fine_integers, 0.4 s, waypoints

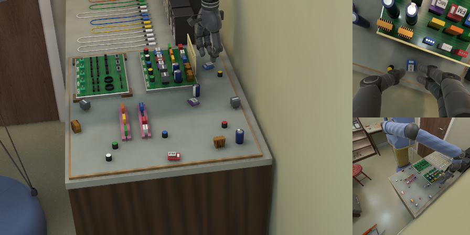R 972 90 69, 0 0 -100, -41 91 0, 28, tips 0 -26 176, 15 24 178, -15 24 178. Base. Camera 877 -1715 1112, -1 81 -59, 100 0 -3
97211,8955,6949,6603,-30661,23,2778,0,-2581,17642,1517,2447,17786,-1517,2447,17786,0,0,0

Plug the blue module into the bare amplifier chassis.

97166,9021,3772,6598,-30675,32,2802,0,-2614,17651,1517,2548,17824,-1517,2548,17824,-7,20,-1
